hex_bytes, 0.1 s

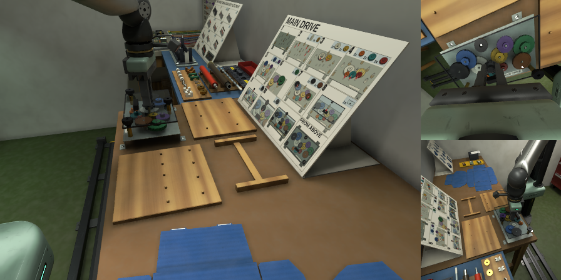R -176 280 667, 0 100 0, -2 0 -100, 18. Base. Camera 362, -1 53 85, 100 2 0

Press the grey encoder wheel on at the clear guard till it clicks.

7FF7FF782800800800D5B800800800
